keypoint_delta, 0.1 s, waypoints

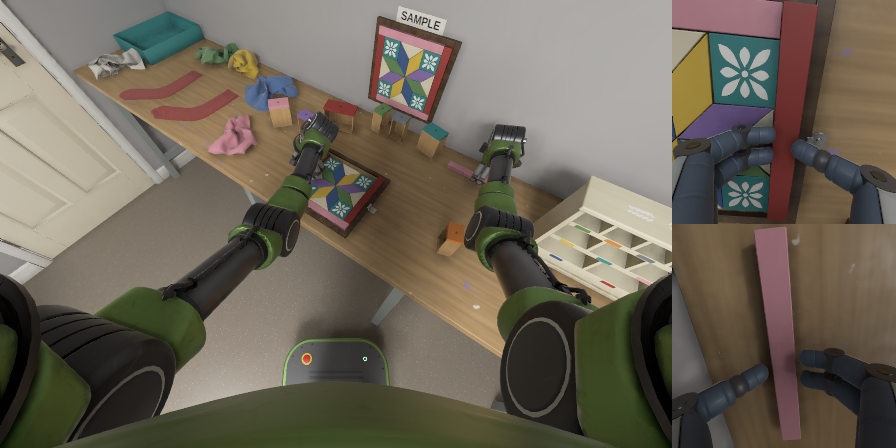R 522 729 621, 1 100 -1, -60 0 -80, 29, tips 0 -24 130, 12 23 131, -12 23 131. L -99 720 634, -1 100 0, -81 0 59, 15, tips 0 16 129, 12 -16 131, -12 -16 131. Base. Head 0 60. Camera 747, 0 87 50, 100 0 0

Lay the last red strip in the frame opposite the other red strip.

R501504499495499499501500506t500500500i500500500m500500500 L499503499512499491488499509t500494497i500504498m500504498 B500500500 E501500
